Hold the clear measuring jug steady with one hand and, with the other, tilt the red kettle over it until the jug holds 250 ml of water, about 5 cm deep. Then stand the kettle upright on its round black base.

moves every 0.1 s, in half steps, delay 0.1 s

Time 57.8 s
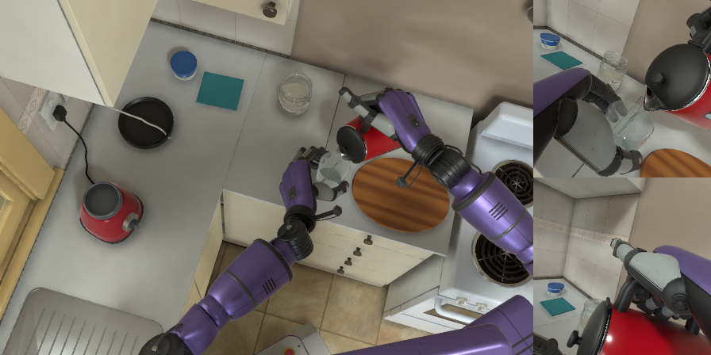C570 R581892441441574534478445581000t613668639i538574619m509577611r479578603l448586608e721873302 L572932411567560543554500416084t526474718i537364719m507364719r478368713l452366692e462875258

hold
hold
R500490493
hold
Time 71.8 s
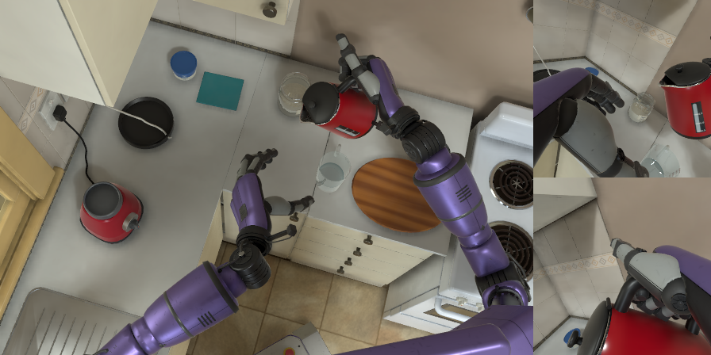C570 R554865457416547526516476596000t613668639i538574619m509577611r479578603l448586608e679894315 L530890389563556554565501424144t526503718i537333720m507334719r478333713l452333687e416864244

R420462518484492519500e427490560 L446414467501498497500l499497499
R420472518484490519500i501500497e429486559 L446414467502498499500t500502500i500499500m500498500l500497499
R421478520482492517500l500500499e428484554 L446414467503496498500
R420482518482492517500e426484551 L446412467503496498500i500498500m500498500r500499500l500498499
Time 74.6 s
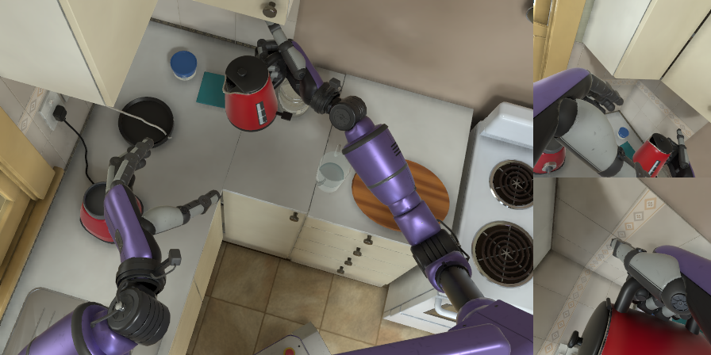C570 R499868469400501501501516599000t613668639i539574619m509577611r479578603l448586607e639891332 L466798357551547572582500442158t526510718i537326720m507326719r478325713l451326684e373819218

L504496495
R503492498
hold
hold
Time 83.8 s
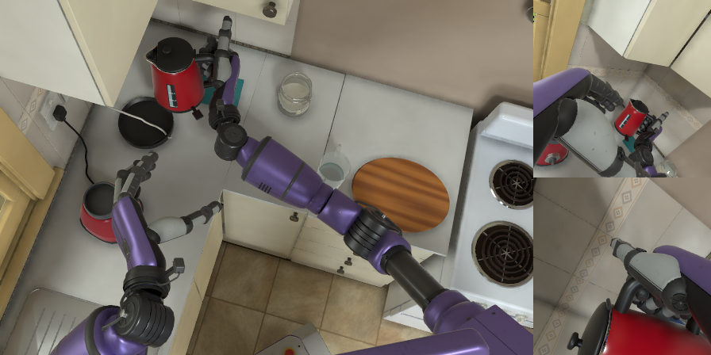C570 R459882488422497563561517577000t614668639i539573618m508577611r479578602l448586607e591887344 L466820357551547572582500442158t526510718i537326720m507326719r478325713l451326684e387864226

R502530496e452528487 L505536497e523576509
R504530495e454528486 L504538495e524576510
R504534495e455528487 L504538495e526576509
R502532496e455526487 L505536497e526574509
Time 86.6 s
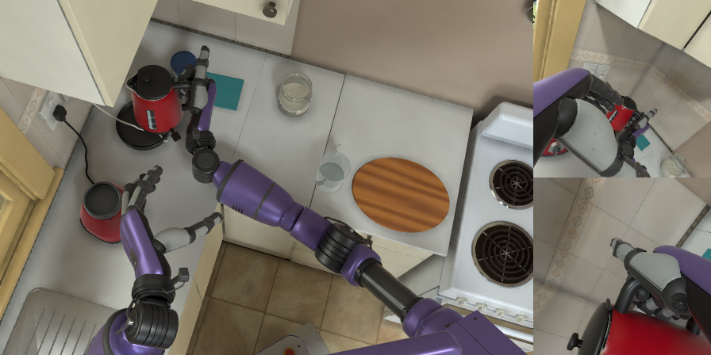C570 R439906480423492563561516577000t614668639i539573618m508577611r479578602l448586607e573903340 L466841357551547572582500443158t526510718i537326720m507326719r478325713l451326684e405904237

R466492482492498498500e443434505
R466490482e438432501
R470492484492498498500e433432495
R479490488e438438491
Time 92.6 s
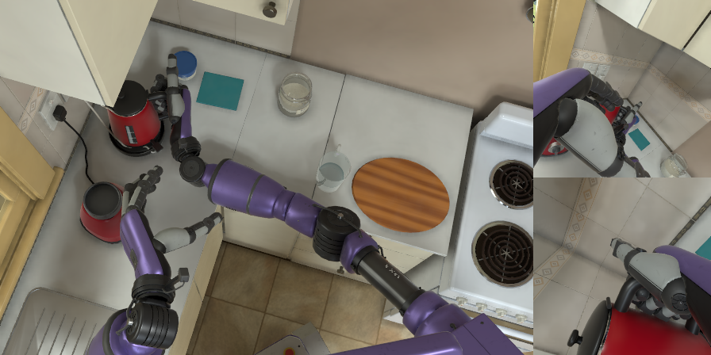C570 R419911470411492546544514589000t614668639i538573618m508577611r479578602l448586607e569889346 L466841357551547572582500443158t526510718i537326720m507326719r478325713l451326684e406904237

hold
hold
R508498487
R507498485
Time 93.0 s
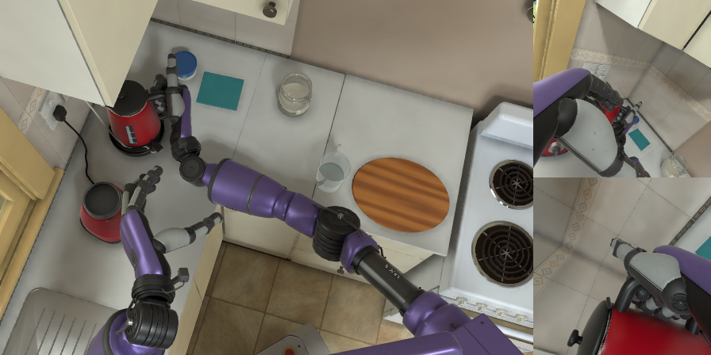C570 R419911470411492545544514589000t614668639i538573618m508577611r479578602l448586607e569889346 L466841357551547572582500443158t526510718i537326720m507326719r478325713l451326684e406904237

R509500484
R506500484
hold
hold
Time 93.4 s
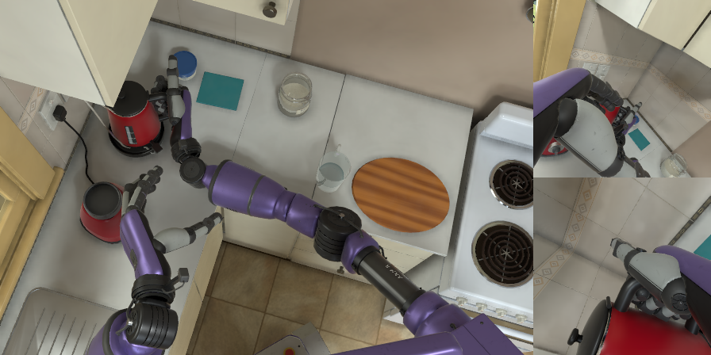C570 R419911469412492546545514588000t614668639i538573618m508577611r479578602l449586607e570889346 L467841357551547572582500442158t526510718i537326720m507326719r478325713l451326684e406904237

R505500489
hold
R507504488506500498500t499500501i500500498r500500498
R508504490i500503514m500502517r500498513l500499511
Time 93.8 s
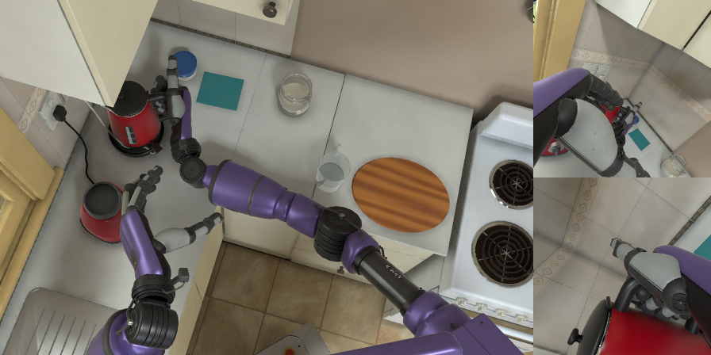C570 R419911469412491546545513589000t614668639i538573618m508577611r479578602l449586607e569889346 L467841357551547572582500442158t526510718i537326720m507326719r478325713l451326684e406904237

R510504490i500528544m500528562r500518558l499513536e464486483
R514504493i502558560m500563578r498552576l496532548e467484487
R514502495r498555558e465482485
R511498495m500536519r498535521l497519513e463480482
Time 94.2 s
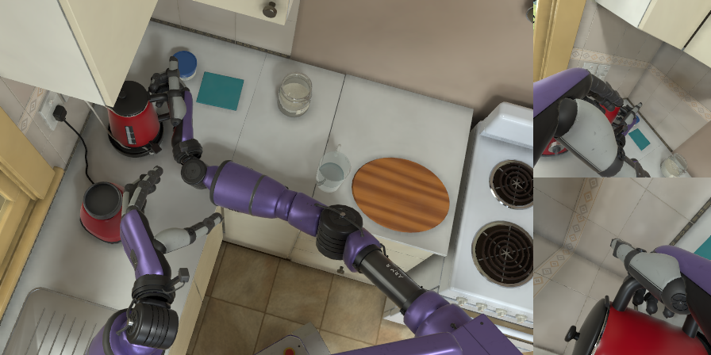C570 R420912469412492546545511589000t613668640i540624679m508631690r478621680l446613657e571889348 L467841357551547572582500443158t526510718i537326720m507326719r478325713l451326684e406905237

R511498495i501516505m500516504r499516506l499507503e464482483
R512496497e466486482
R511496498e465488478
R509496496i500502500r500501500l500501500
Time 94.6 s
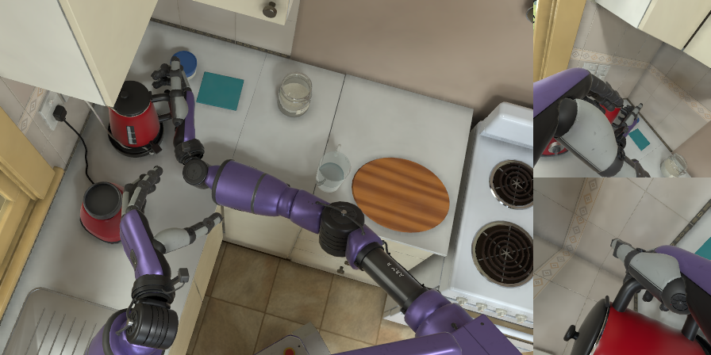C570 R422913469412492546545511589000t613668640i541640684m508647694r477637685l445619659e573888350 L466841357551547572582500442158t526510718i537326720m507326719r478325713l451326684e406905237

hold
hold
hold
hold
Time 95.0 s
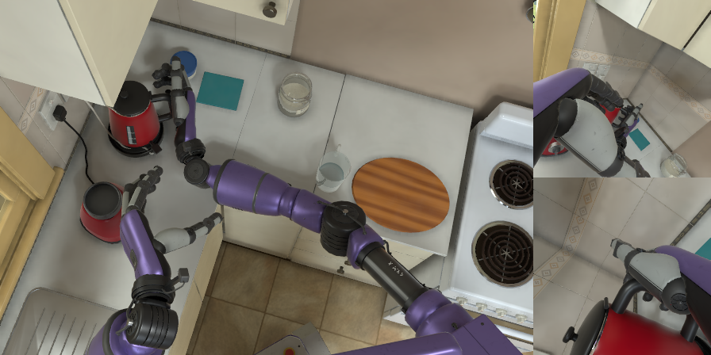C570 R422913469411492546545511589000t613668640i541641683m508647694r477637685l445620659e573889350 L466841357551547572582500443158t526510718i537326720m507326719r478325713l451326684e406905237

hold
hold
R504496492
R504500492
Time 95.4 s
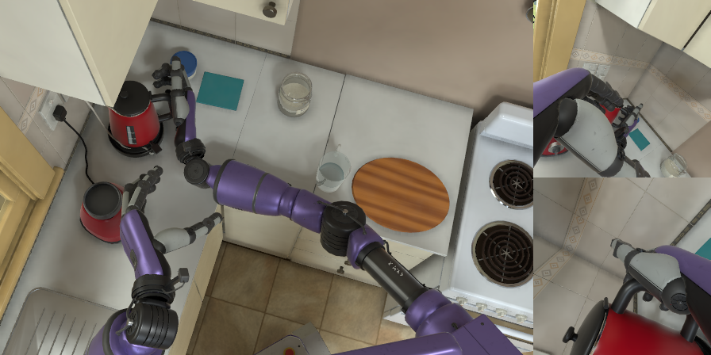C570 R422913469411492546545511589000t613668640i541641683m508647694r477637685l445620659e573889350 L466841357551547572582500443158t526510718i537326720m507326719r478325713l451326684e406905237

hold
hold
hold
R515494497
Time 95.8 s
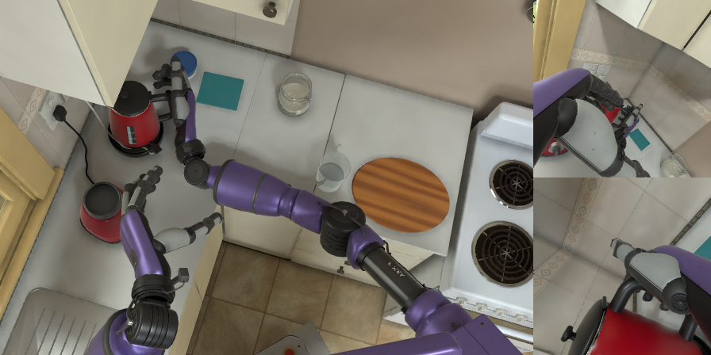C570 R422913469411491546545511589000t613668640i541641683m508647694r477637685l445620659e573889350 L466841357551547572582500443158t526510718i537326720m507326719r478325713l451326684e406905237

R526494499
R539496504
R548492510
R558480514
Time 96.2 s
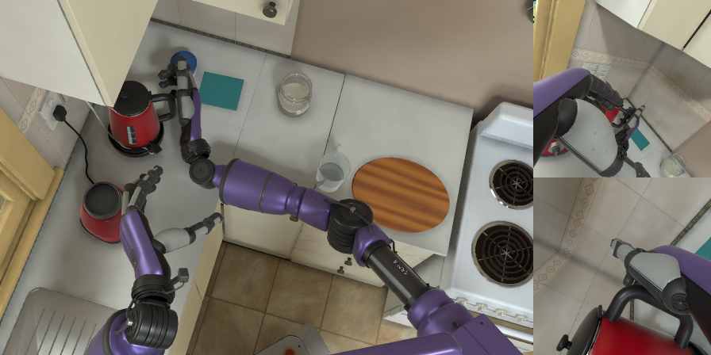C570 R429913470412493547546511588000t613668640i541641683m508647694r477637685l445620659e582891354 L466841357551547572582500442158t526510718i537326720m507326719r478325713l451326684e406905237

R563464515e546494529
R563442515e550482534
R559424515e550476534
R553420514e545476530
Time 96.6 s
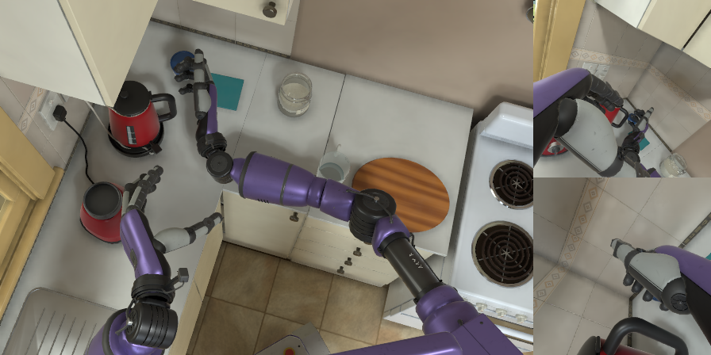C570 R442903474412493547546512588000t613668640i541641683m508647694r477637685l445620659e599889362 L467841357551547572582500442158t526510718i537326720m507326719r478325713l451326684e406905237

R550428512e537478523
R540442512
R527456508
R513478501
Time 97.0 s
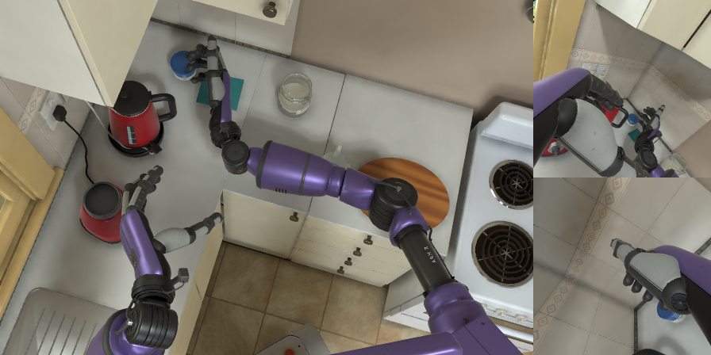C570 R450892476412493546545512588000t613668640i541641683m508647694r477637685l445620659e610885368 L467841357551547572582500442158t526510718i537326720m507326719r478325713l451326684e406905237

R504490499502498503500
hold
hold
R495510493
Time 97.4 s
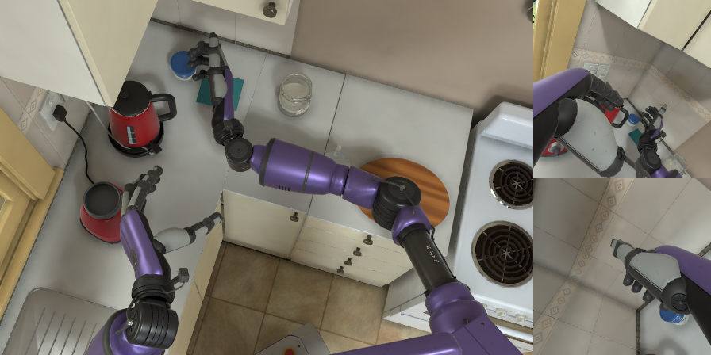C570 R451891476411492545544511589000t613668640i541641683m508647694r477637685l445620659e610885368 L466841357551547572582500443158t526510718i537326720m507326719r478325713l451326684e406905237

R486524490499502503500
R472544488497506507500
R464558486495508511500e401524454
R456568482495508511500e388522446
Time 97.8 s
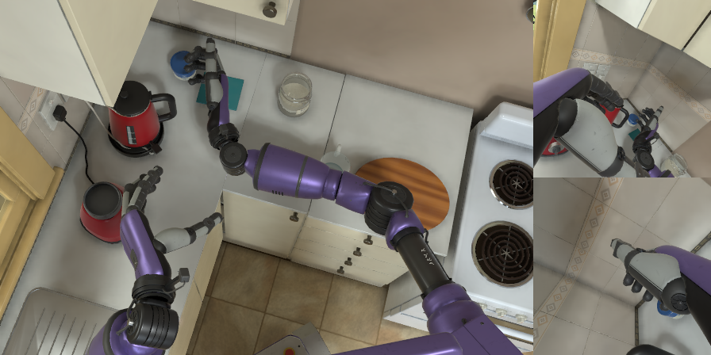C570 R445899475412489547545514588000t613668640i541641683m508647694r477637685l445620659e602890363 L466841357551547572582500443158t526510718i537326720m507326719r478325713l451326684e406904237

R456568482494510509500e380518439
R456552482
R459528482496506501500
R468506485
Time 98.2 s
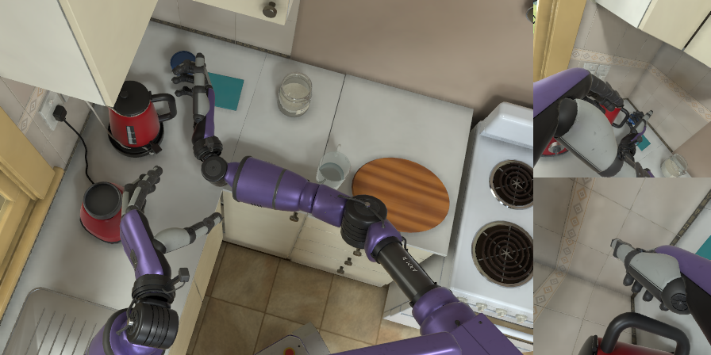C570 R436911473415484549547518587000t613668640i541641683m508647694r477637685l445620659e585893355 L466841357551547572582500443158t526510718i537326720m507326719r478325713l451326684e406904237

R479500488
hold
hold
hold
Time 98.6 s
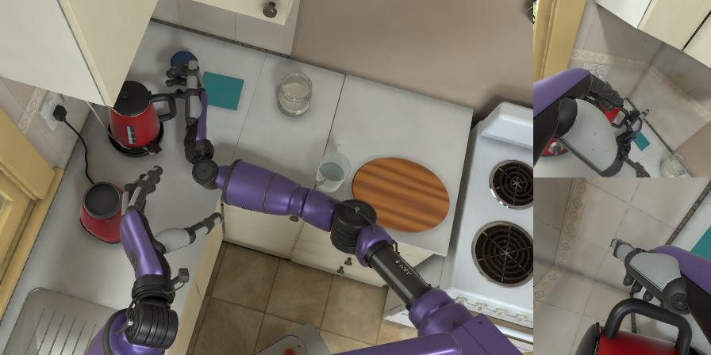C570 R433911472415486551549519585000t613668640i541641683m508647694r477637685l445620659e582893353 L466841357551547572582500443158t526510718i537326720m507326719r478325713l451326684e406905237

R501496497500500500500
hold
R501496494
hold
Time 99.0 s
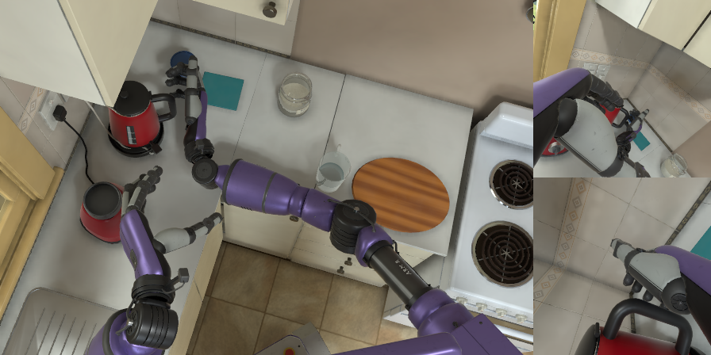C570 R432911472415486551549519585000t613668640i541641683m508647694r477637685l445620659e581892353 L466841357551547572582500443158t526510718i537326720m507326719r478325713l451326684e406905237

R498494494
R491496494
R484496491
R482496491500498500500
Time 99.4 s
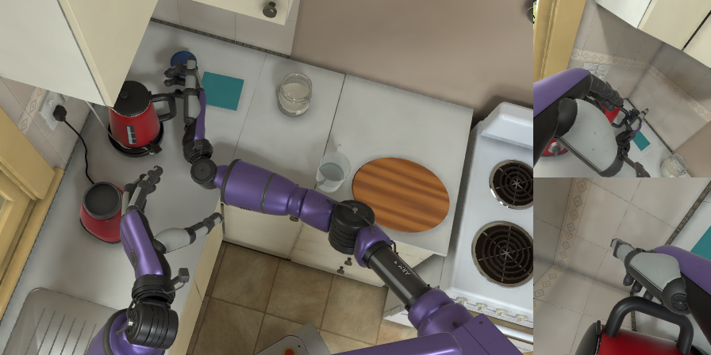C570 R430911472415486551548518586000t613668640i541641683m508647694r477637685l445620659e579892351 L466841357551547572582500443158t526510718i537326720m507326719r478325713l451326684e406905237

R482496491
R480496489499500498500
R479498488
R482498491499500498500
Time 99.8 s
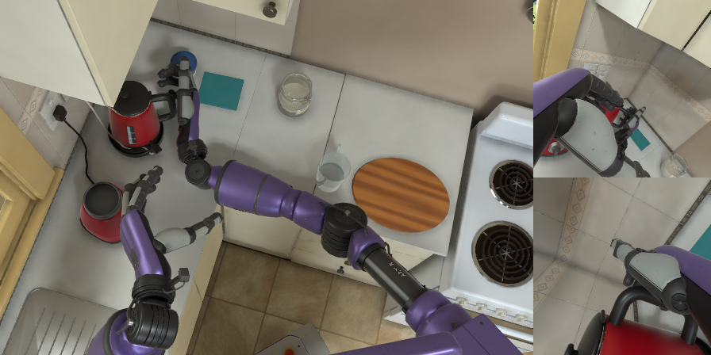C570 R425911471414486550547518586000t613668640i541641683m508647694r477637685l445620659e573890348 L466841357551547572582500443158t526510718i537326720m507326719r478325713l451326684e406905237

R486496490
R493496490
R499494491
R503494493499500498500
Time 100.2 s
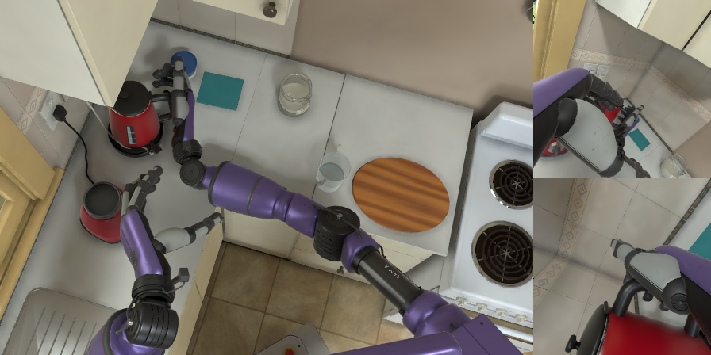C570 R422912470414486549547518587000t613668640i541641683m508647694r477637685l445620659e568889346 L467841357551547572582500443158t526510718i537326720m507326719r478325713l451326684e406905237

hold
hold
R507494493
hold
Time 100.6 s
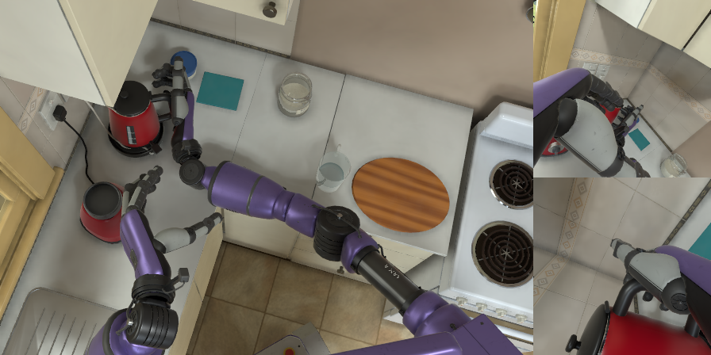C570 R422912470414487549547518586000t613668640i541641683m508647694r477637685l445620659e569889347 L466841357551547572582500443158t526510718i537326720m507326719r478325713l451326684e406905237

Ri499477488m500475487r501477486l502482488
hold
Ri499479486m500476485r501478485l502483487
Ri499483484m500481482r501482483l502486486
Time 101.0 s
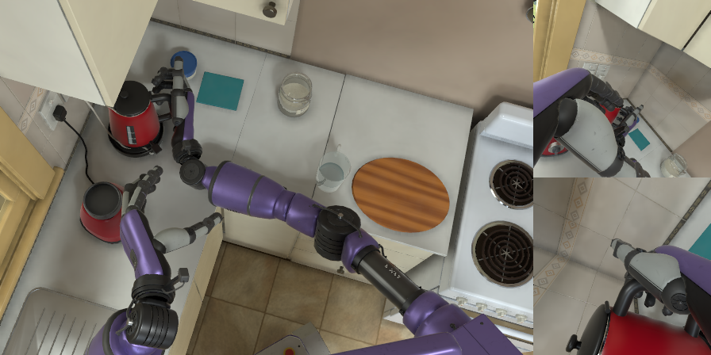C570 R422912470414487549547518586000t613668640i540617670m508621680r478613670l447601646e569889347 L466841357551547572582500443158t526510718i537326720m507326719r478325713l451326684e406905237

Ri500485483m500483482r501484482l502488485
Ri500487483m500486481r501486481l501490484
Ri500490482m500488480r500489481l500493484
Ri500490482m500488480r501489480l500493484
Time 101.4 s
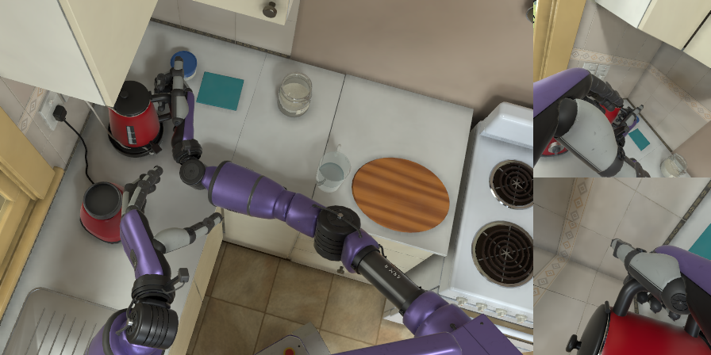C570 R422912470414487549547518586000t613668640i539598646m509600653r479592644l449586625e569889347 L466841357551547572582500443158t526510718i537326720m507326719r478325713l451326684e406905237

Ri500490481m500488479r500490480l501493484
Ri500490481m500489478r500491479l501494484
Ri500500501m500500501r500500501l500500501
Rt498501500i500500501m500501501r500500501l500500501
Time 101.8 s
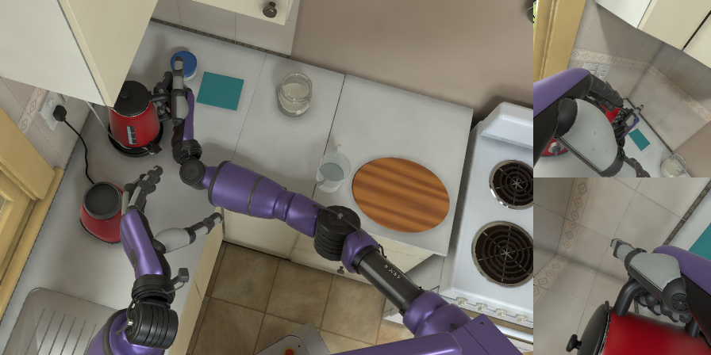C570 R422912470414487549547518586000t613668640i539587626m508587630r479581622l449579607e569889347 L466841357551547572582500443158t526510718i537326720m507326719r478325713l451326684e406905237

Rt496502499i500501500m500501500r500500501l500500501
Rt496502499i500500499m500500499r500500499l500501500
Rt495502499i500500499m500500499r500500499l500501500
Rt494503499i500500499m500500499r500500499
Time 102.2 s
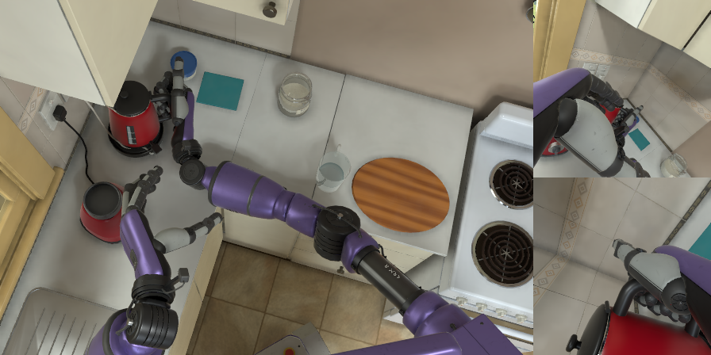C570 R422912470414487549547518586000t608670639i539588628m508589633r479583625l449581610e569889347 L466841357551547572582500443158t526510718i537326720m507326719r478325713l451326684e406905237

Rt493503499i500500499m500500499r500500499
Rt493503499i500500497m500499497r500500498l500500499
Rt494502499r500500498 L501498497
Rt495502499
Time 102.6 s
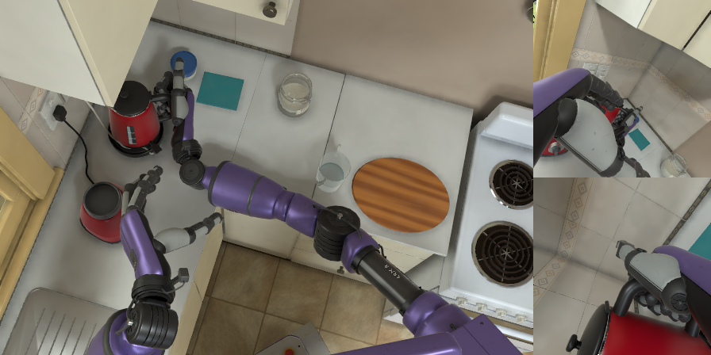C570 R422912470414487549547518586000t599674637i539588625m508588629r479582622l449581609e569889347 L466841357551547572582500443158t526510718i537326720m507326719r478325713l451326684e406905237

Rt496501499i500500498m500500498r500500498l500500499
Rt495501499
Rt497501499
Ri500500501r500500501l500500501
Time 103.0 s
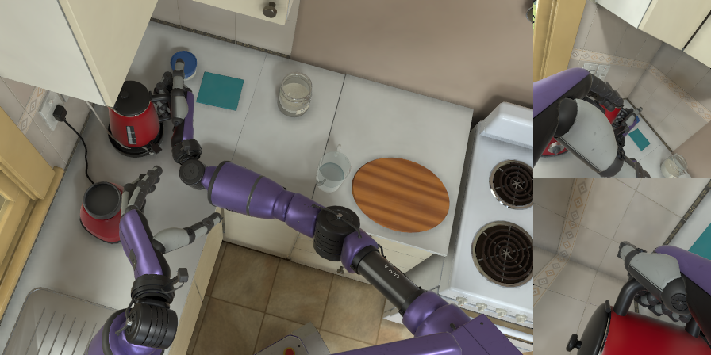C570 R422912470414487549547518586000t593675636i539588624m508588628r479582620l449581608e569889346 L466841357551547572582500443158t526510718i537326720m507326719r478325713l451326684e405905237

Ri501500500
Rt501500500r499500500
hold
Ri500500499
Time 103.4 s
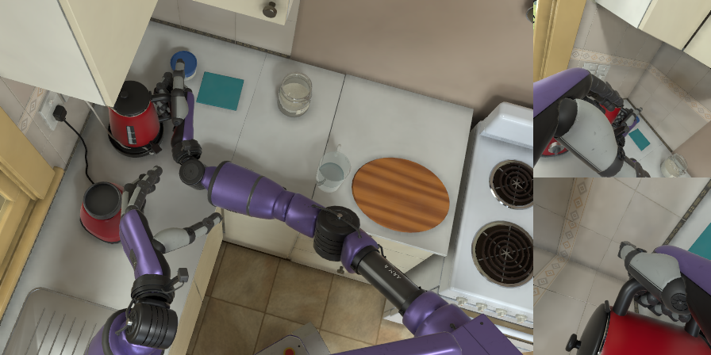C570 R422912470414487549547518586000t594676636i540588624m508588628r478582621l449581609e569889346 L466841357551547572582500443158t526510718i537326720m507326719r478325713l451326684e405905237

Rr501500500
Rt499500500i499500500
hold
Rt500499500
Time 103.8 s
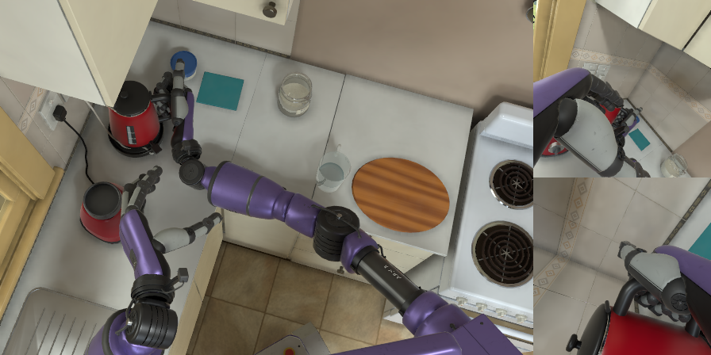C570 R422912470414487549547518586000t593676636i539588625m508588628r479582621l449581609e569889346 L466841357551547572582500443158t526510718i537326720m507326719r478325713l451326684e405905237

hold
Rt501500500i501500497m500500498r500500498l500500498 L503498498
hold
Ri501500500m501500500r499500500l500500501
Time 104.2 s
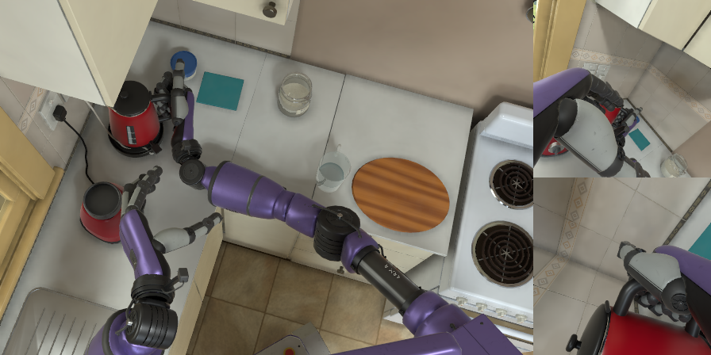C570 R422912470414487549547518586000t594675636i540588623m508588626r479582619l449581608e569889346 L466841357551547572582500443158t526510718i537326720m507326719r478325713l451326684e406905237

Rt501500500i500500499m501500500r499500500l499500500
Rt505498501i500500499
Ri499500500l500500501
Rt503499501i500500499m500500499r500500499l500500499
